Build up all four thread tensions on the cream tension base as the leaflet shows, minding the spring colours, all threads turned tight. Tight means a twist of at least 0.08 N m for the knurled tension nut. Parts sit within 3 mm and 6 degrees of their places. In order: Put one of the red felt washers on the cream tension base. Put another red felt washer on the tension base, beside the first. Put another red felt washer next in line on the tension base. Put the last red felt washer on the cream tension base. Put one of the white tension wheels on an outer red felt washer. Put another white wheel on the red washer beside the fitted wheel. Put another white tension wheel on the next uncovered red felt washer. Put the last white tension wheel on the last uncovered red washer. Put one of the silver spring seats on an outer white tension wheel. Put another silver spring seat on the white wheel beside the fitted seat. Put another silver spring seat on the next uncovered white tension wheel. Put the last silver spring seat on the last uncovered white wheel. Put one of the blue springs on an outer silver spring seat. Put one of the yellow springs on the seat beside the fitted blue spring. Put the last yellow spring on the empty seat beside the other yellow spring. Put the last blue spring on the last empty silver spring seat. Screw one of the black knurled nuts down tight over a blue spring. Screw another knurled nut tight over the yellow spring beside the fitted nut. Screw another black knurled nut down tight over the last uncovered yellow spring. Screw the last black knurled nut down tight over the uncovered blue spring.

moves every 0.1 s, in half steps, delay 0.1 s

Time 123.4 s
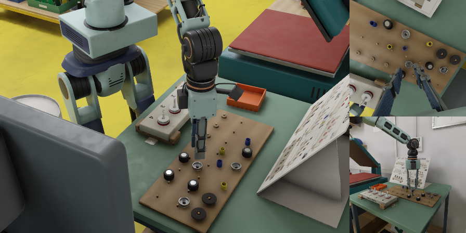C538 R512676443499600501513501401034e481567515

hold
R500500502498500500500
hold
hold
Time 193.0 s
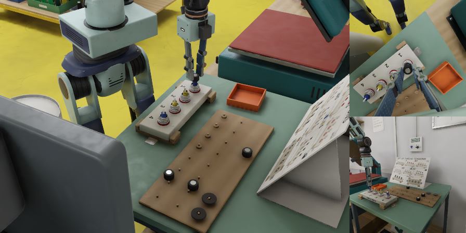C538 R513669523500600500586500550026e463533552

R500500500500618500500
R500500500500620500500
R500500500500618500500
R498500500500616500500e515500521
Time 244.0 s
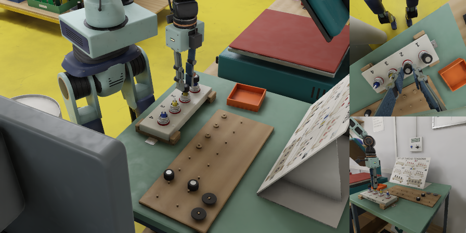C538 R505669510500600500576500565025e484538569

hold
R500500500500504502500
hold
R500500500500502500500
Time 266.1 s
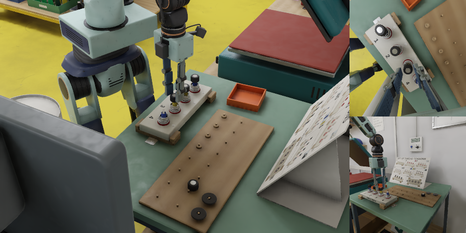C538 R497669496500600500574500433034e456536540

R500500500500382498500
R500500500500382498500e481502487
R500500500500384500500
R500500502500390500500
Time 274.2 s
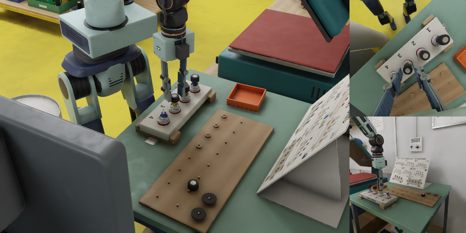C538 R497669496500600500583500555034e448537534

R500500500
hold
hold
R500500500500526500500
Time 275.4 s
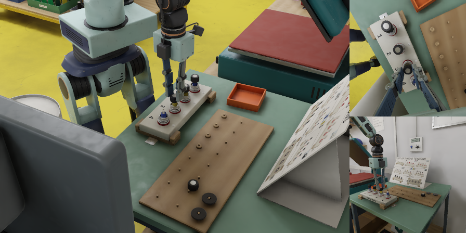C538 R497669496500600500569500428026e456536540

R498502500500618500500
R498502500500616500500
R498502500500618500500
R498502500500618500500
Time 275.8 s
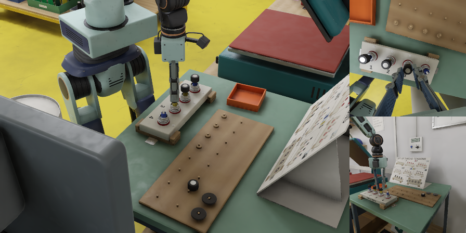C538 R497669496501600500487500401026e460535544

R498502500500618502500
R498502500500618500500
R498502502500618500500
R498502502500618500500
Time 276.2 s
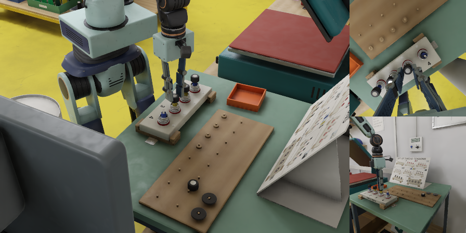C538 R497669496501600499414500448026e465535547

R498502502502616500500
R498502502502616500500
R498502502500618500500
R500502502500616500500
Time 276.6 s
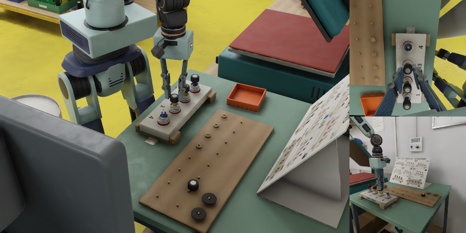C538 R497669496500600500406500535026e469536550

R500502502500616500500
R500502502500618500500
R500502500500618500500
R500502500500618500500
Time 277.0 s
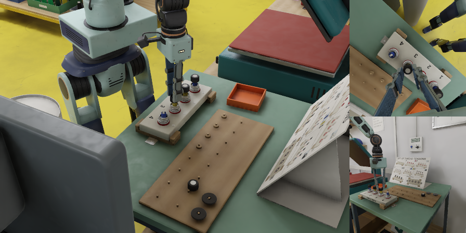C538 R497669496500600500480500598026e476537554

R500502500500616500500
R500502500500618500500
R500502500500618500500
R500500500500598502500
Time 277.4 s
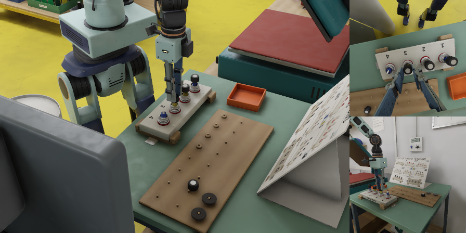C538 R497669496500600500555500584026e481538557

R500500500500562502500
R500500500500534500500
hold
hold
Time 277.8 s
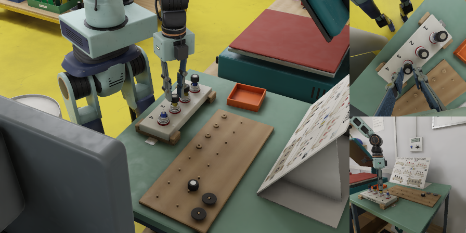C538 R497670496500600500589500546026e485540560

R500500500500502500510
R500500500500502500509
hold
hold
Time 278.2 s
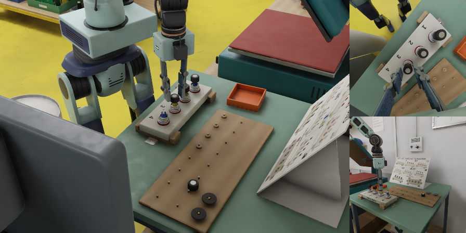C538 R497669496500600500590500544035e485540560

hold
hold
R500486490500468500500
R503472476500436500500
R506476450500416500500
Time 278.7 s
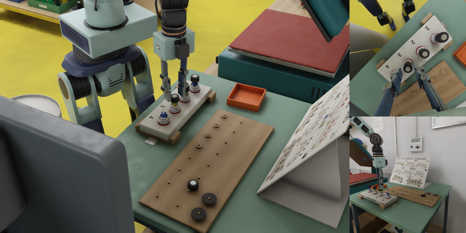C538 R498667495500600500581500558035e484540559

R509492428500404500500
R512500415500398500500
R512500411500394500500
R510500411500392500500
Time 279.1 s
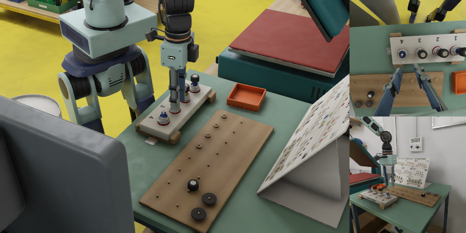C538 R501665477499600500511500599035e483544545

R510502413500394500500
R510502415500396498500
R512500413500394498500
R512500411498394498500
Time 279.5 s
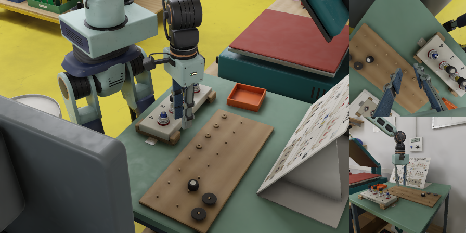C538 R503665460499600501445499583035e481550533

R512502411498394498500
R512502413500396498500
R512504413500394498500
R510512419498394498500
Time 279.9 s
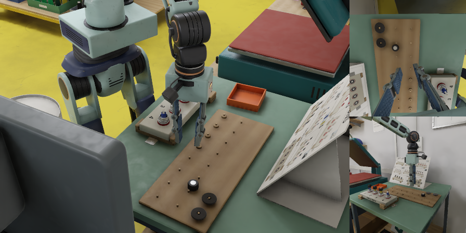C538 R506665441500600501402500517035e478560518

R509522432498396498500
R508536448498394500500
R506548462498396500500
R503548480498416498500
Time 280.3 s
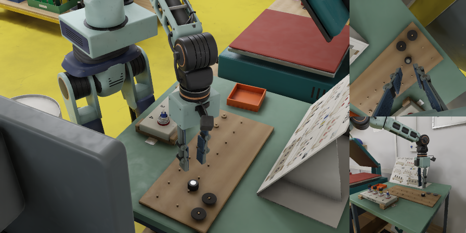C538 R508671427499600501419500442035e474576505

R502542492498436498500
R502522498498466500500
R500508500500488500500
hold
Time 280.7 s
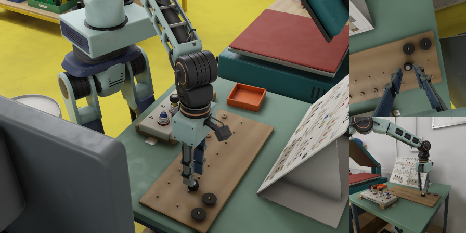C538 R509679425500600500448500415035e473583501

hold
R500512502
R500524502
R498530502
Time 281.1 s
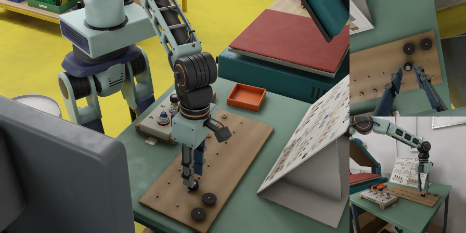C538 R508681426500600500448500415035e473584501

R498524500
R500514500
hold
hold
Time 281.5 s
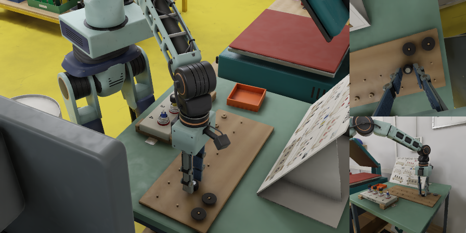C538 R508685426500600500448500415035e473585500

R500500500498500500485
hold
hold
hold
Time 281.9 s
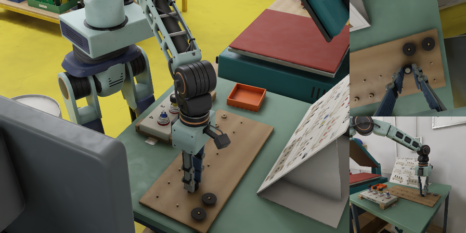C538 R508685426500600499448500415026e473584500

hold
R500500502500500500493
R500500502500500500504
R500500500
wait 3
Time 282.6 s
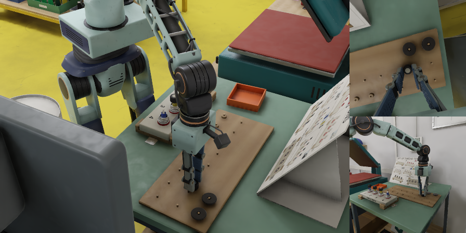C538 R508685426500600499448500415025e473584501

R500480500500490500500
R500454500500476500500
R498426502502452500500
R498414506502428500500
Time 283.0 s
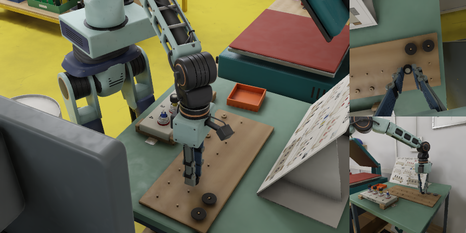C538 R508678426500600499460500408025e472582501

R493420524500410500500
R484444551500402500500
R477468575502402500500
R472488591502404502500
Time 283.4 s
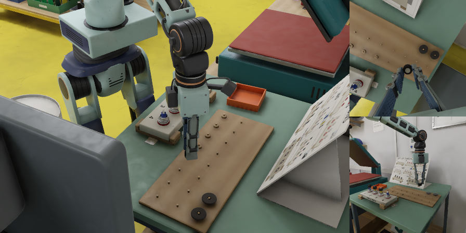C538 R506663433501600499527499404025e466569506

R471498599502406502500
R471500599502406500500
R471500601502404500500
R471500601502406500500
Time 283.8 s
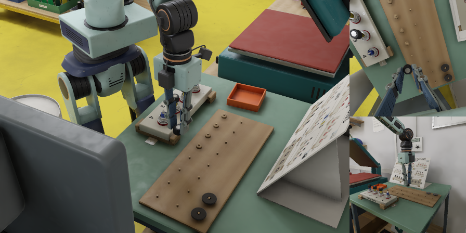C538 R498663457500600499589499454025e453549519

R472500597502408500500
R470500595502408502500
R472500589502416502500
R478500577504428500500
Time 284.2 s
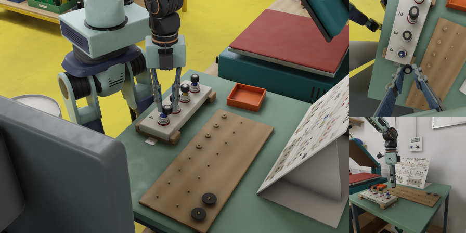C538 R492663476500600499599500513025e446541528

R486500551504452500500
R491500526502474500500
hold
hold
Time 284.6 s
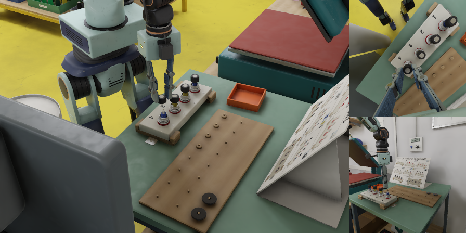C538 R488663485500600500590500543025e441537534

hold
R504508492
R505514484
R505516484
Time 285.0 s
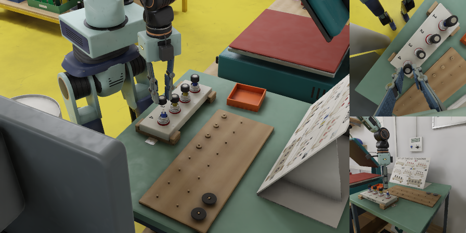C538 R489664484500600500590500543025e442539532

R502516492
R500514498
R500514500
R500514500
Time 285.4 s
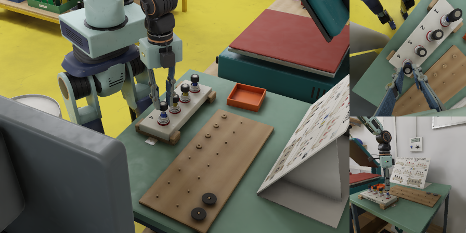C538 R489667482500600500590500543025e442540529

R500512500
R500506500
R500504500
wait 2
R500504500500548500500
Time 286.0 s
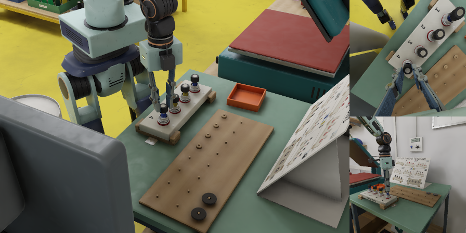C538 R489669483500600500590500543025e442541528

R500504500500598500500
R500504500500618502500
R500504500500620502500
R500504500500620500500
